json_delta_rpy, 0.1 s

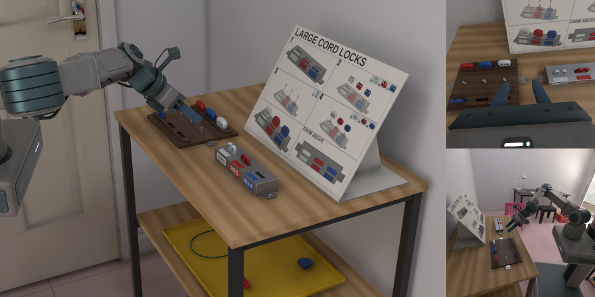R 561 84 942, 66 26 -70, 37 -93 1, 48. Camera 521 -1349 1559, 7 89 -44, 100 -8 -1

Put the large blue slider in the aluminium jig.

{"arm": {"position": {"x": -12.3, "y": 19.4, "z": 0.2}}}
